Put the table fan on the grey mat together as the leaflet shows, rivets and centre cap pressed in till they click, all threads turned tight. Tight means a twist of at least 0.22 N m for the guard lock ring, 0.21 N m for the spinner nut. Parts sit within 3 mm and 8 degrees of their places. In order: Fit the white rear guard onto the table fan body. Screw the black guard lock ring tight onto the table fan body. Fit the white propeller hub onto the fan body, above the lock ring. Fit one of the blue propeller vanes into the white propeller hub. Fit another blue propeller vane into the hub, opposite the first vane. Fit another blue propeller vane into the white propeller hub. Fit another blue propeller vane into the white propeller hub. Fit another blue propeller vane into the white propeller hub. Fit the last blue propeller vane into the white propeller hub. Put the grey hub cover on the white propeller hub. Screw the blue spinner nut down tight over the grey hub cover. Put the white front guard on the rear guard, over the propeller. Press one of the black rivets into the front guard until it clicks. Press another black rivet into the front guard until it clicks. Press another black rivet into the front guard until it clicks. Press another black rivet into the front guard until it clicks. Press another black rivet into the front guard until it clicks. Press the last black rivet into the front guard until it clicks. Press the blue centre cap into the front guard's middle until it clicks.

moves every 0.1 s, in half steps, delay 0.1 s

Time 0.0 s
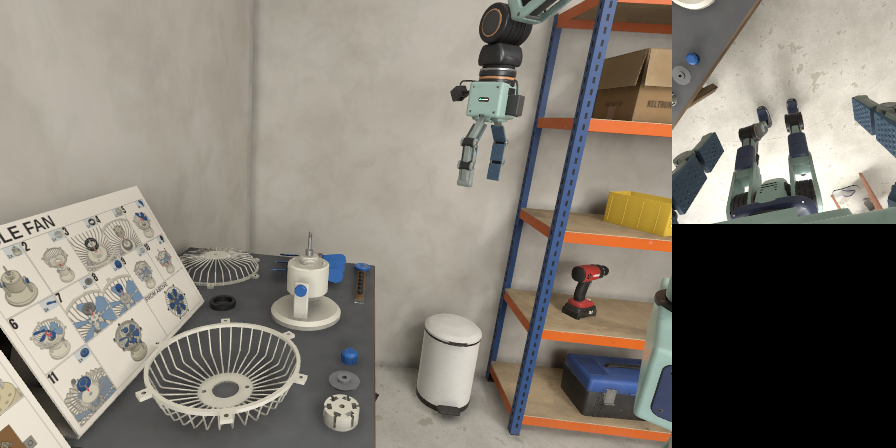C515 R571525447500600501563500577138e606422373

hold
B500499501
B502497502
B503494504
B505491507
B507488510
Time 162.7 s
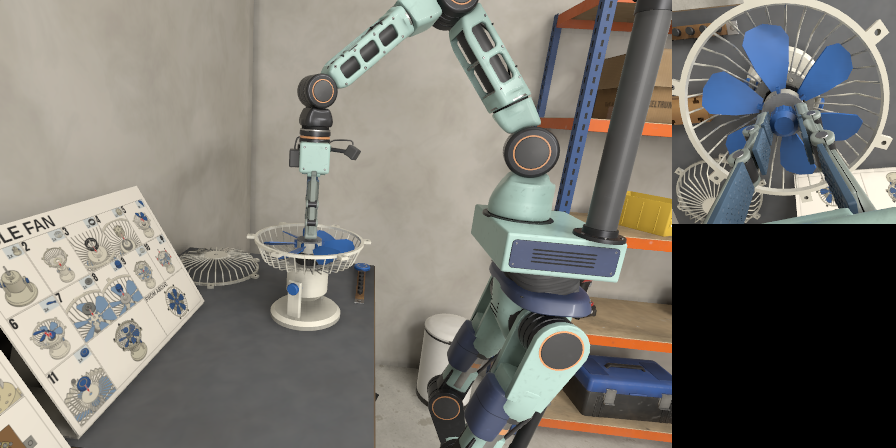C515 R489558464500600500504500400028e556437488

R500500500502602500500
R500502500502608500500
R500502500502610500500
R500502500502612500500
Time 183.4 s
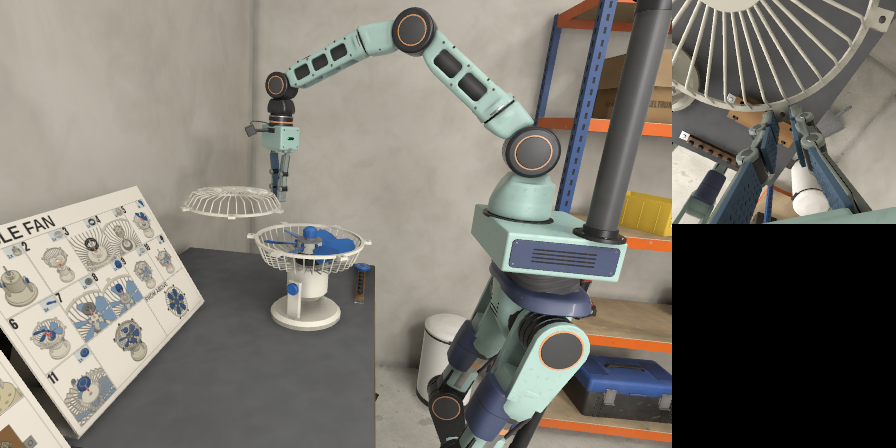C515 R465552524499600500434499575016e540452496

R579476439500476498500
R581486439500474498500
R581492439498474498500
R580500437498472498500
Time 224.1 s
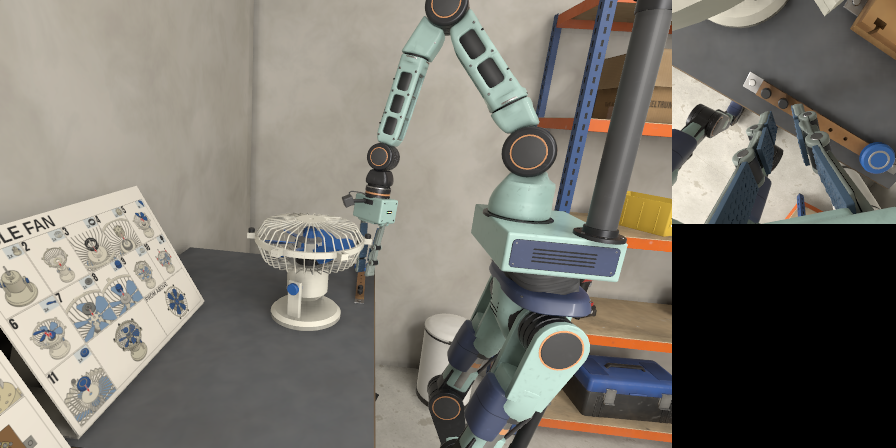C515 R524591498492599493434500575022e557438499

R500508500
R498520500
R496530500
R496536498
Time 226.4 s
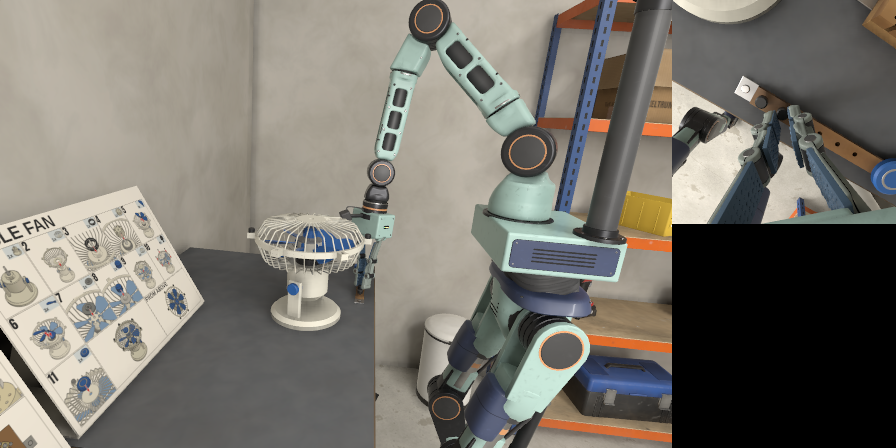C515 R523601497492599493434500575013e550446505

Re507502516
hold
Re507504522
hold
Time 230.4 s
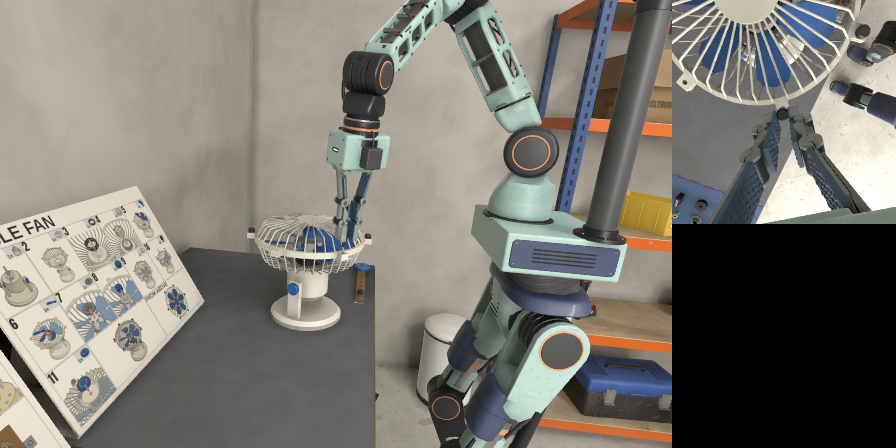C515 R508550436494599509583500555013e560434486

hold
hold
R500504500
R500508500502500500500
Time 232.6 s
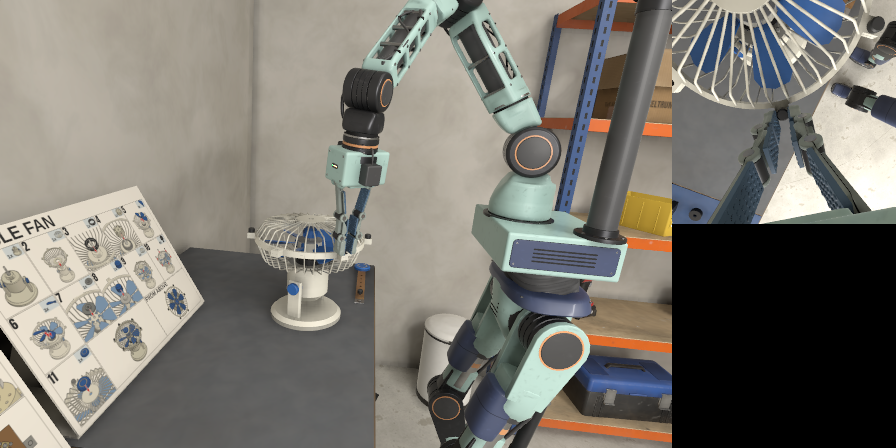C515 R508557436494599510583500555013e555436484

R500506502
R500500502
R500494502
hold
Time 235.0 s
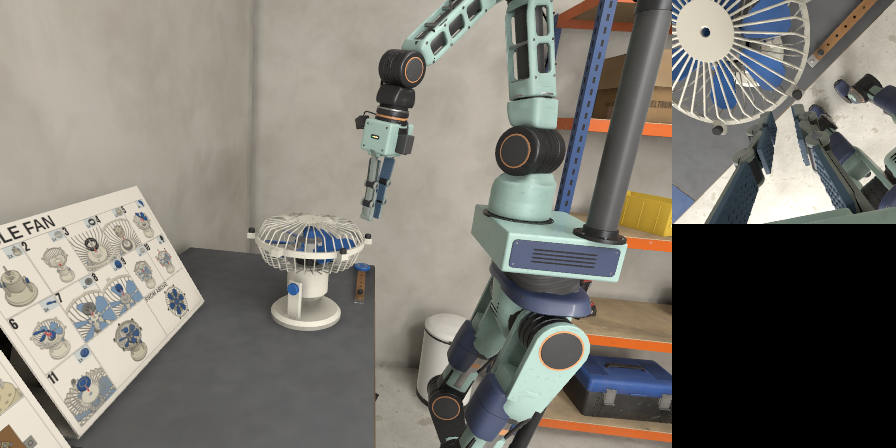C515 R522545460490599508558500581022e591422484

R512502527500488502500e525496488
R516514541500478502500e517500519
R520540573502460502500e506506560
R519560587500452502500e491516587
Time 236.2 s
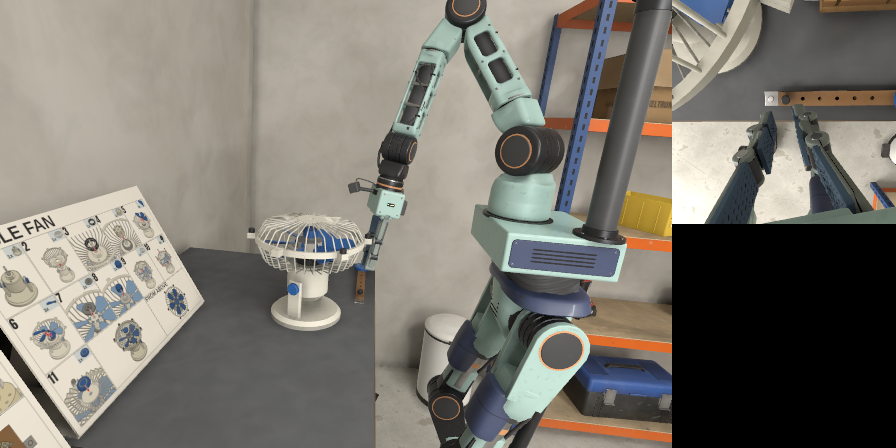C515 R526586490483598496483501599022e571437515

R496526502
R498510502
hold
hold
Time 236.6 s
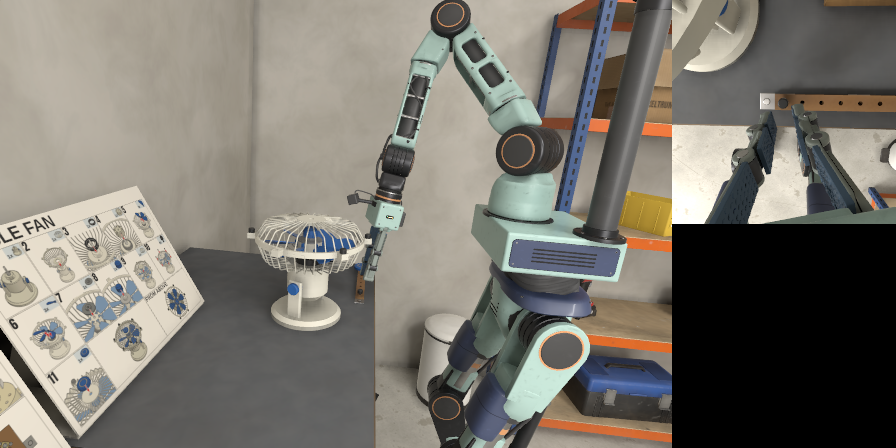C515 R525591490483598497482500598022e564443518

R498502500
R498512500
R498524500
R494532500
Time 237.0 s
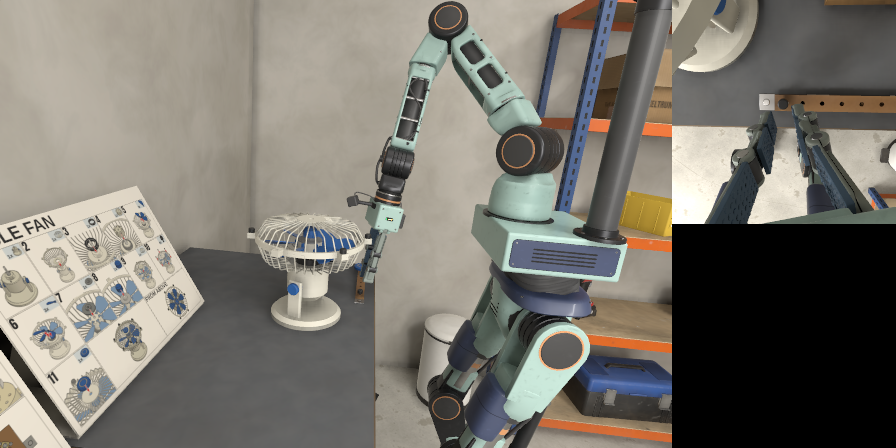C515 R525593490483598497482500598022e563444519

R492536498
R496530498
R498518500
R498508500500500500500
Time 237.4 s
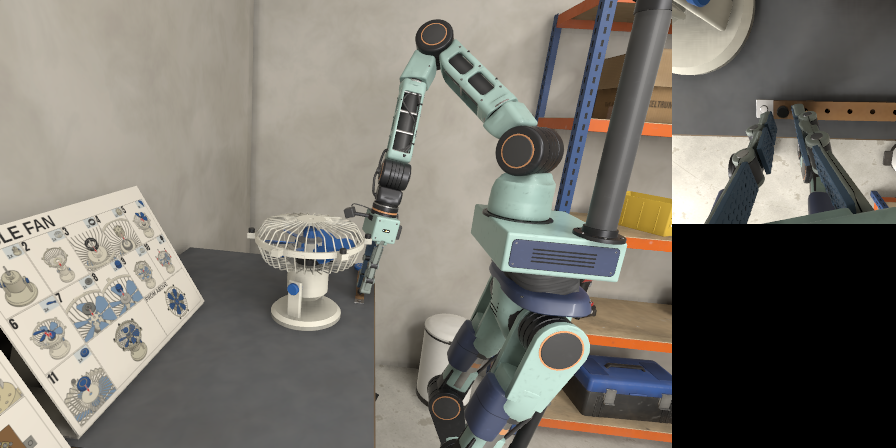C515 R524600490483598497482500598022e558453526

hold
hold
R500500500500500500478
hold
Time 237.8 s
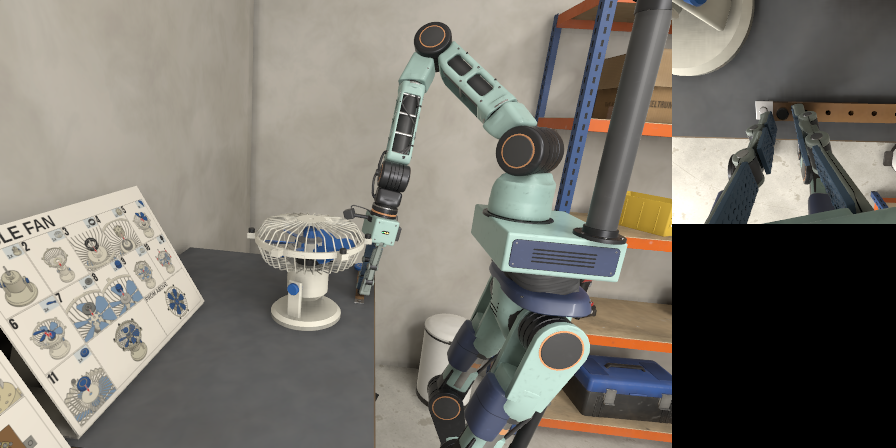C515 R524600490483598497482500598022e558454527

hold
hold
hold
hold
R500486500
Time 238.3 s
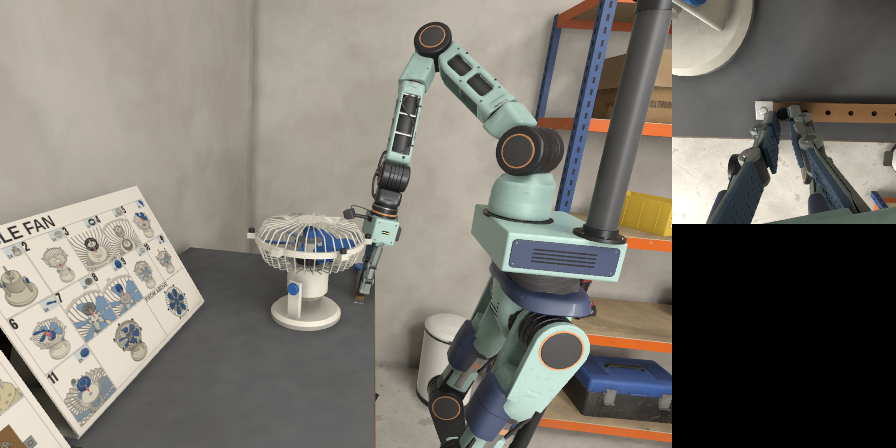C515 R524601490483598497482500598013e558454527

R502470500
R502452500500502500500
R500434500500506500500
R500410498500518500500e575424446
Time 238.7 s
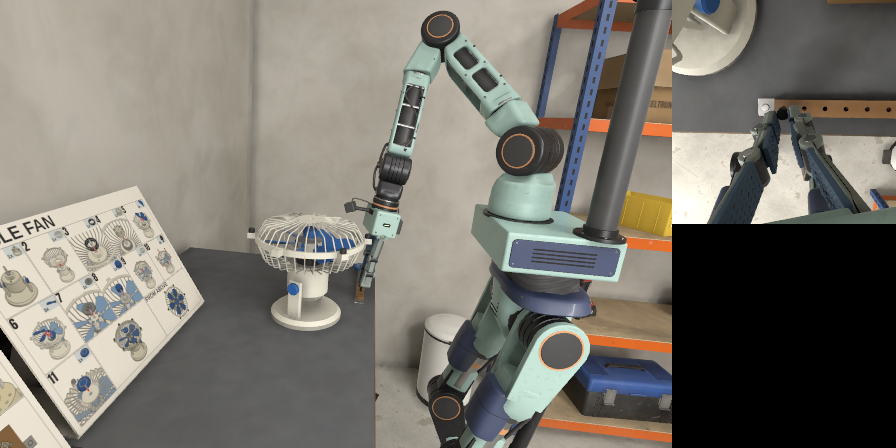C515 R524594490483598497483500599013e561447521

R500394494500534500500e598432462
R501388490498552498500e601438450
R497384482498566498500e600442428
R490388469500572498500e581452409
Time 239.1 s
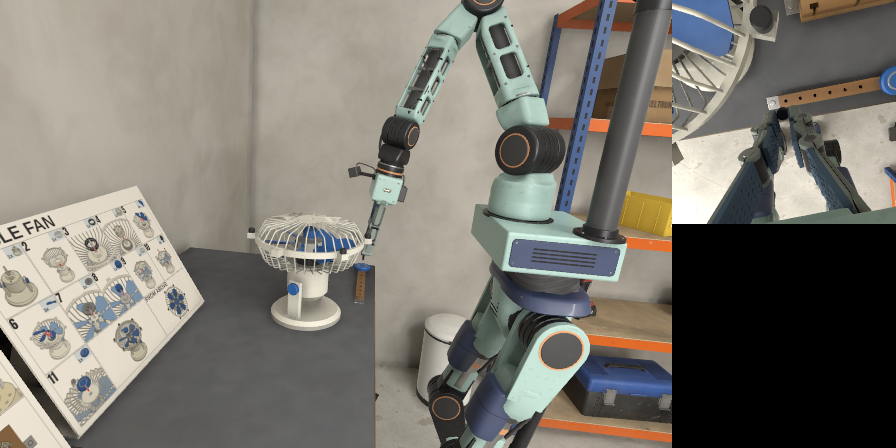C515 R524572489482598502508500600013e581430508

R483392457500576498500e562462392
R471406442498574498500e529478406
R456420428498572498500e490496459
R448440427498566498500e453510517
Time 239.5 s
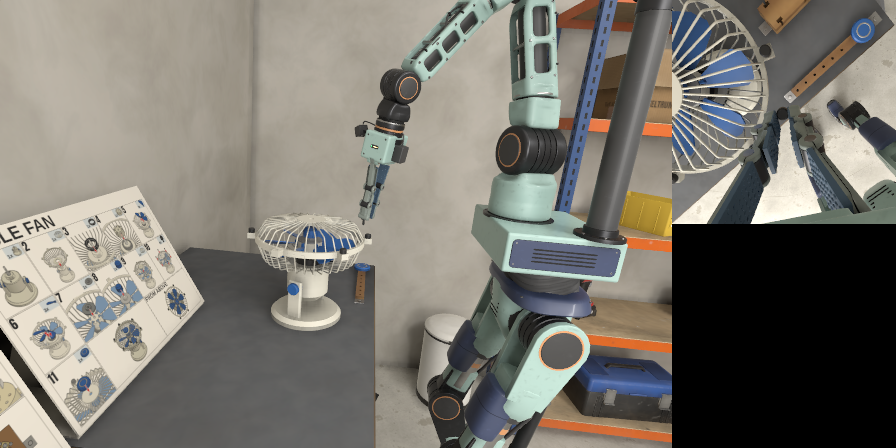C515 R520548480486598511560500580013e594421485

R446460435500560498500e426520538
R444474439500556500500e412526531
R434480428500562500500e395536514
R423486418502570500500e381546495
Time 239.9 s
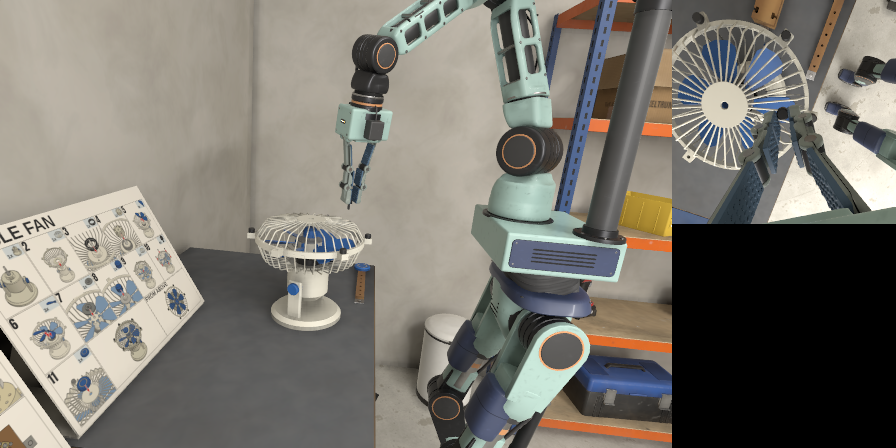C515 R509538465493599515590500544013e581425490

R417496417502572502500e380556475
R415504417502572502500e385562461
R415518423500570502500e397568450
R418534429500564502500e409572445
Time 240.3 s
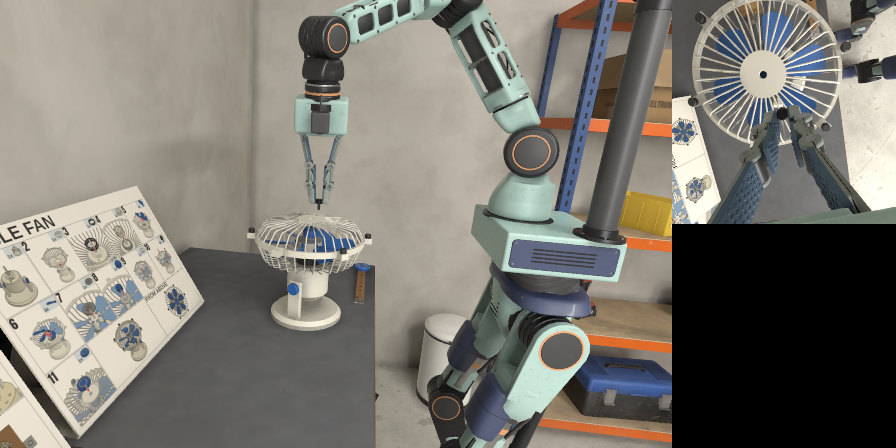C515 R491536447503598518600499492013e554437486

R435548446500544504500e429566454
R450556461500528504500
R469546480498512504500
R483534491498504502500
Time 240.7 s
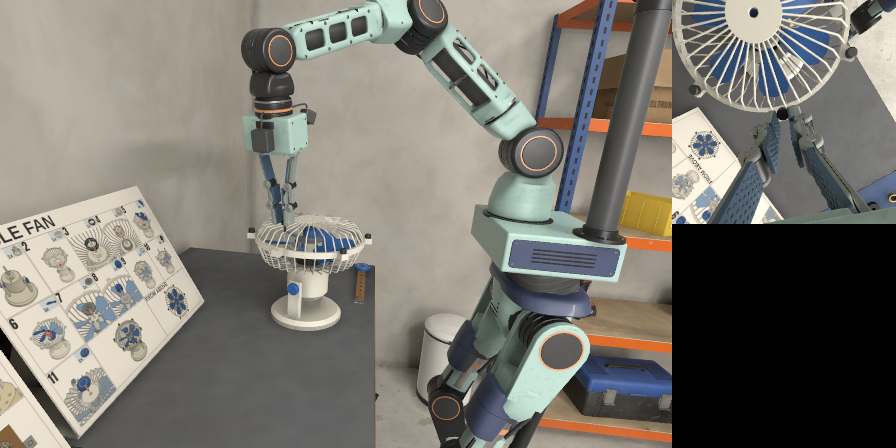C515 R476546434509598516590499457013e536453475

R494516498
R498506500
hold
hold
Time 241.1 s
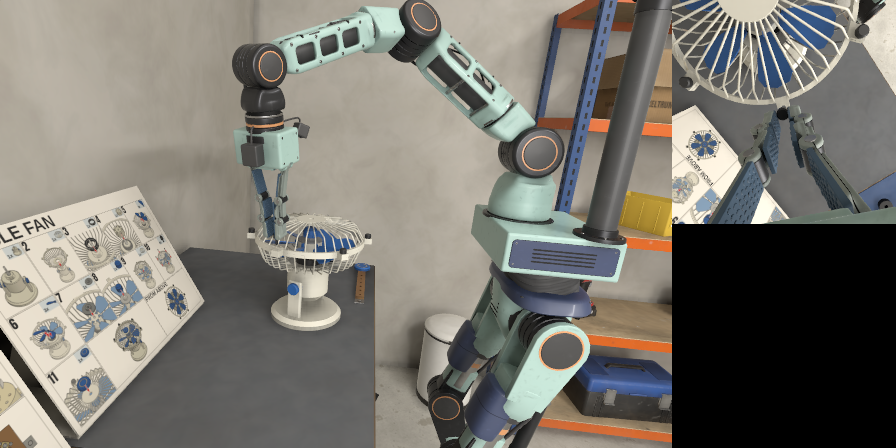C515 R474550433508598516589500455013e534456473

R502504502
R502508502
R502512502
R502516502
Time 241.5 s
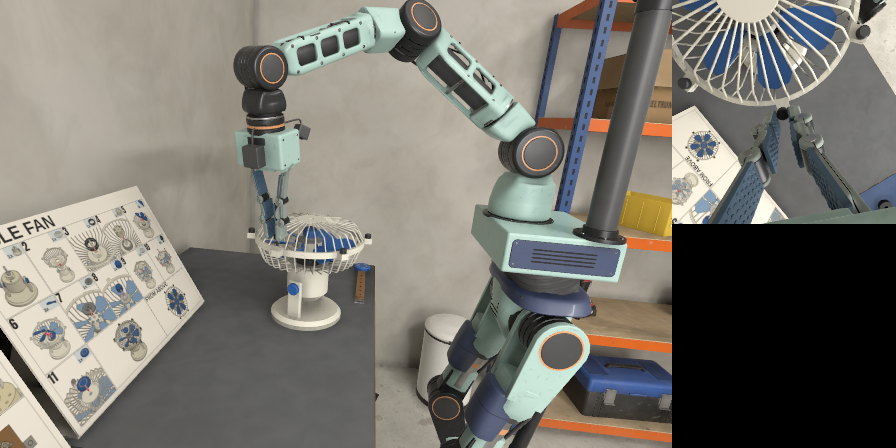C515 R474551434508598515589500455013e534456474

R500516502
R500516500
R500514500
R500510500
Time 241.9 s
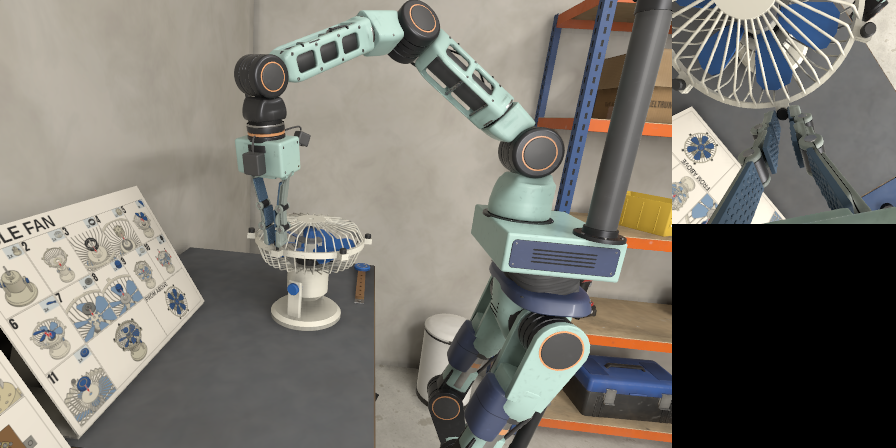C515 R474555434508598515589500455013e534457474

hold
hold
hold
R500502502
R500506500
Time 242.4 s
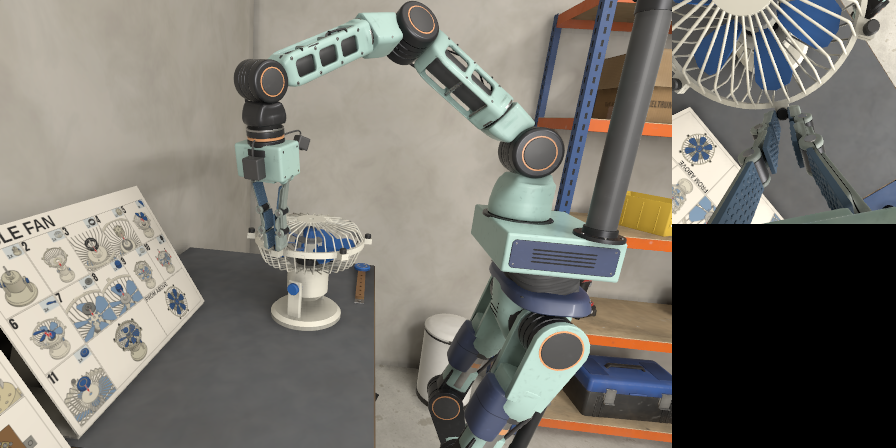C515 R474556434508598515589500455013e533457474

R500512500
R500516500
R500520500
R500522500
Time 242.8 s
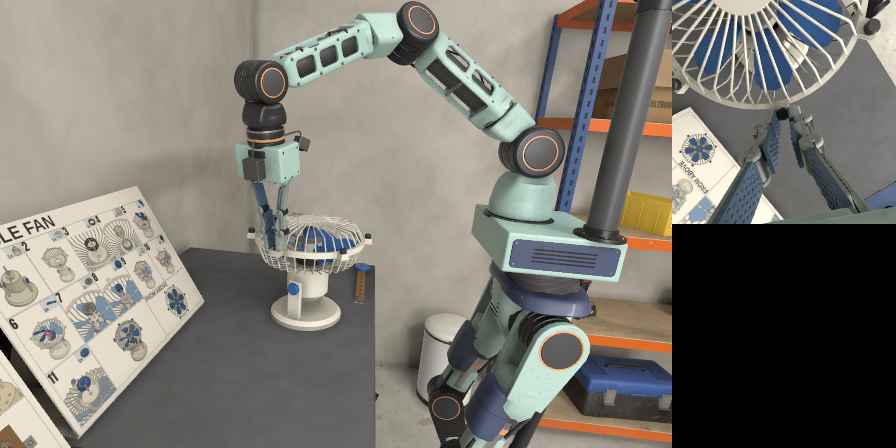C515 R474556434508598516589500455013e533457473

hold
hold
R502514502
R502508502
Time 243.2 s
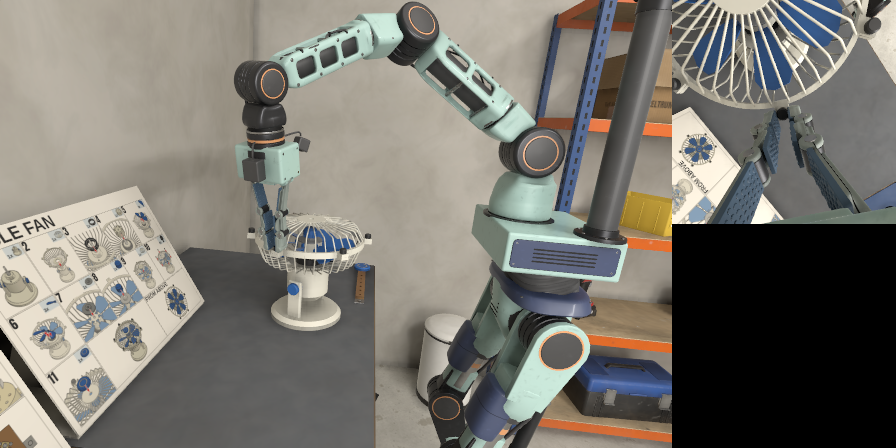C515 R474556434508598516589500455013e533458473

R500502502
R500498502500500500500
R500496502
hold
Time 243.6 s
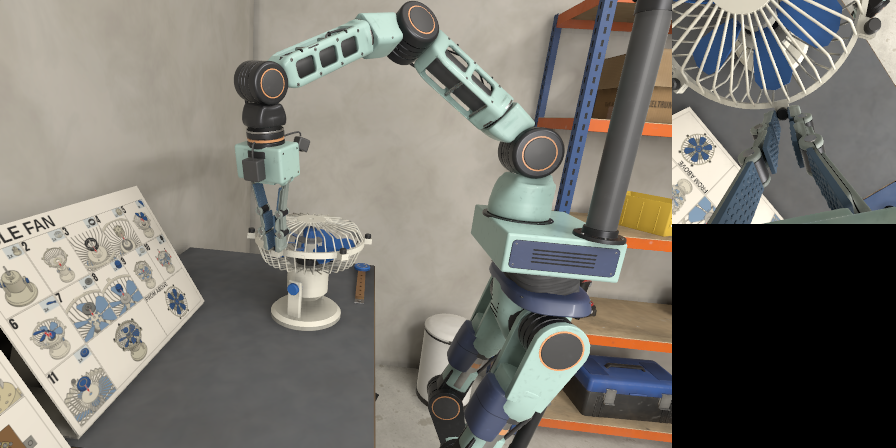C515 R474556434508599515589500455013e533457473

hold
R500496502500500500510
R500496502500500500509
hold
R500500498
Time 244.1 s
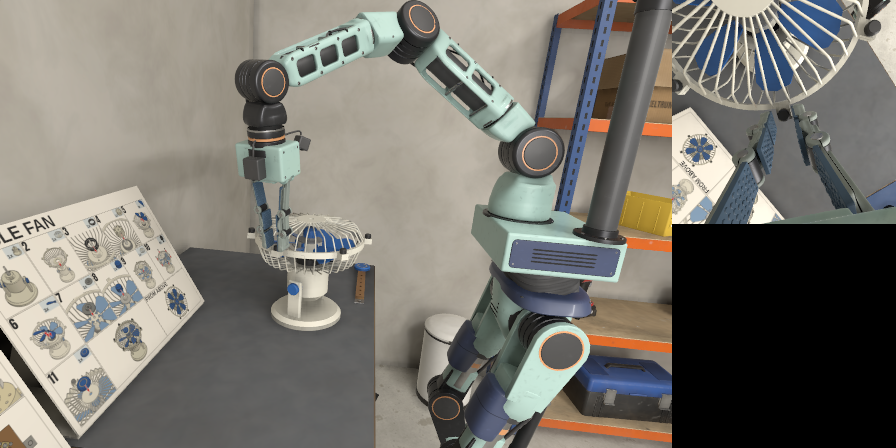C515 R474556434508599515589500455022e534457474

R500494498
R502480500e502496506
R507462510
R514446529
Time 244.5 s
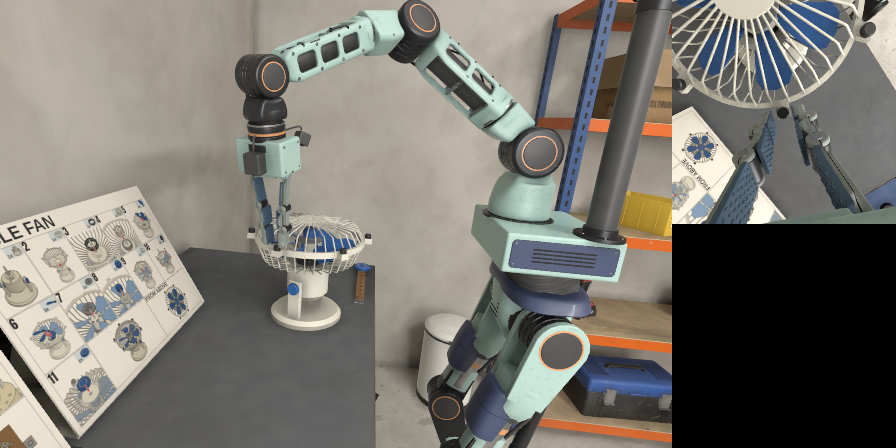C515 R474553434508599515589500455022e534456474

R525438551498500500538
R539440576
R548454595496500500500e572438562
R552472601494500502500e576444564
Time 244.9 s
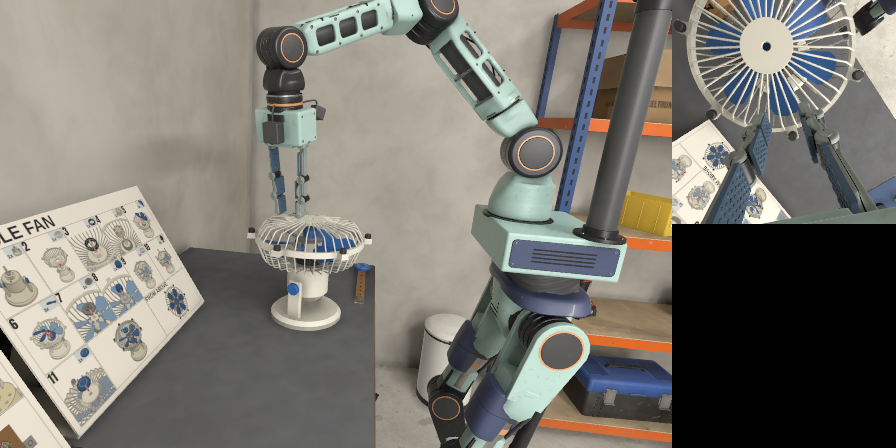C515 R481540447507599514589500455041e544445481

R554490605e577452554
R554506603496502500500
R552518601496502500500
R552528601496500500500
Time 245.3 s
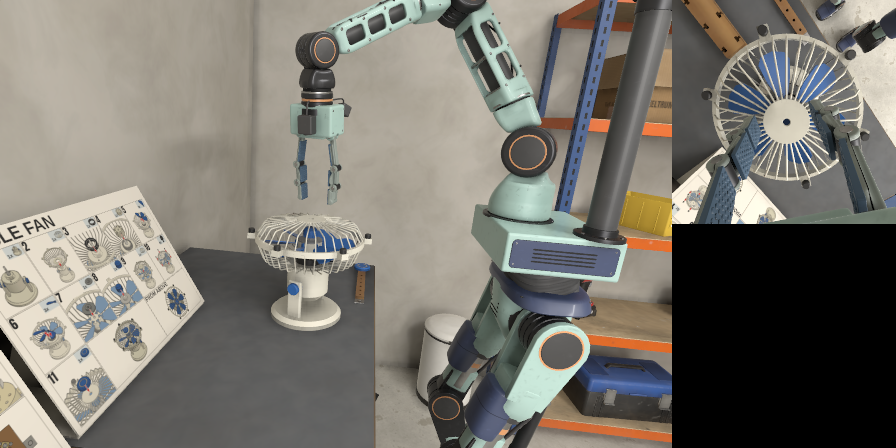C515 R493539470505599510589501455060e561434493

R552536597496500500500e548484531
R548544595496500500500
R548552595496500500500
R545556591496500502500
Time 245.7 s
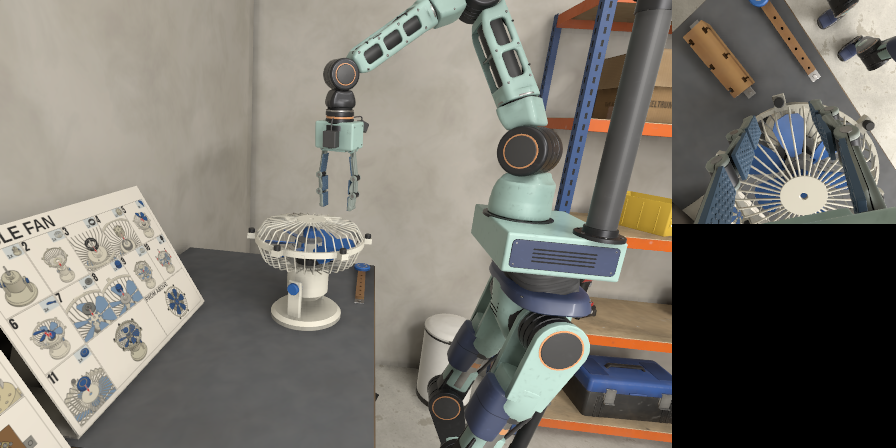C515 R504548492504600507589500455060e573430500

R545562590496500502500
R543564588496500502500e511516549
R541568586496502502500e507522556
R541572584496502502500e501526558
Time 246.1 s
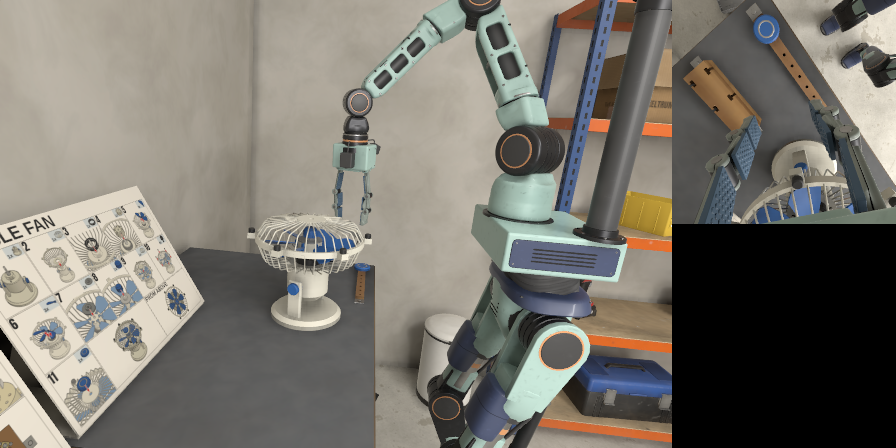C515 R514562512502600503589500455060e576432508

R539576580498500502500e498532560
R537580578498500502500
R532578570498500502500
R525572557
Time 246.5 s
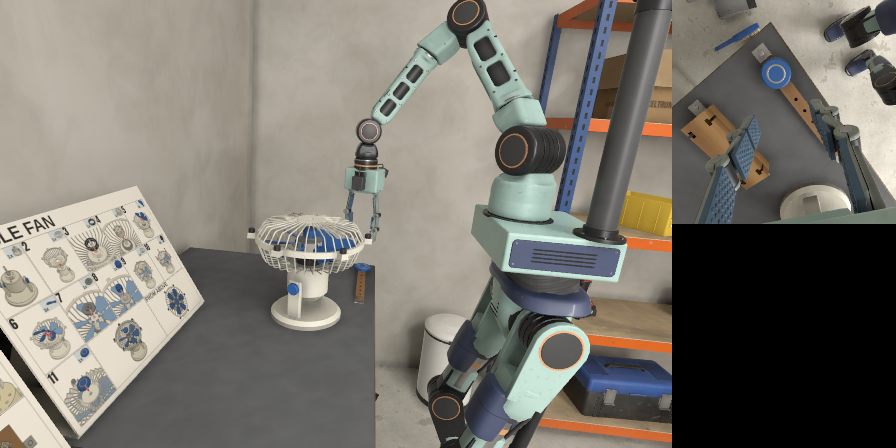C515 R523580529501600500589499454060e576439522

R516560535
R507544516
R500524504
R500508500
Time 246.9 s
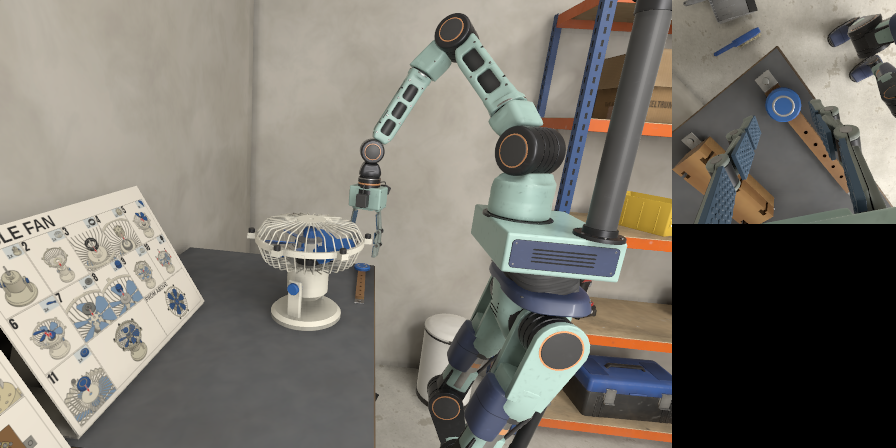C515 R526592536500600500589500455060e572447530

hold
hold
hold
R500514500
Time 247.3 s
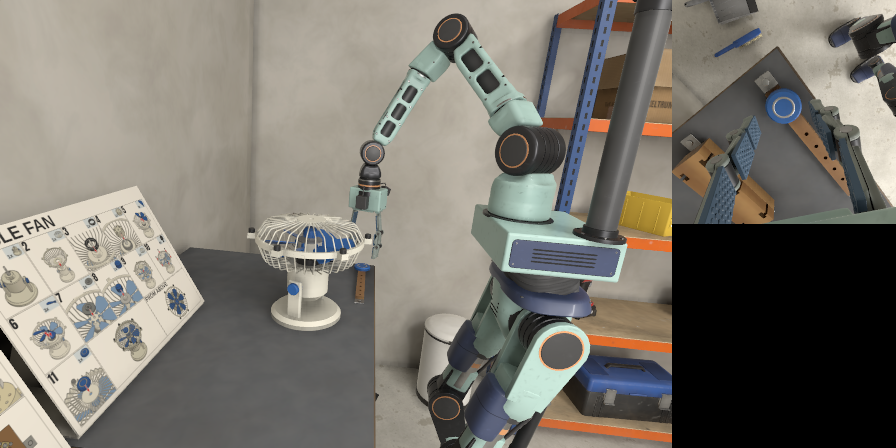C515 R526592536500600500589500454060e571447530

R502528502
R500536502e483524515
R500536500
R500530500
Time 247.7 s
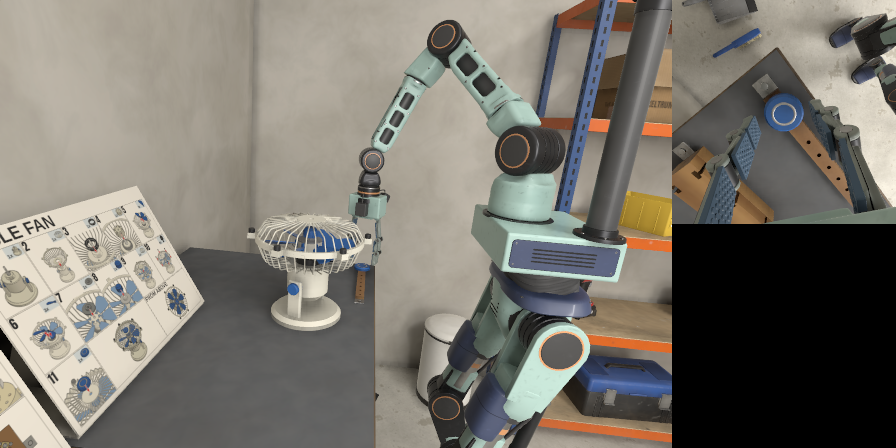C515 R526598536500600500589500454060e568451532

R500518498
R500508500
hold
hold
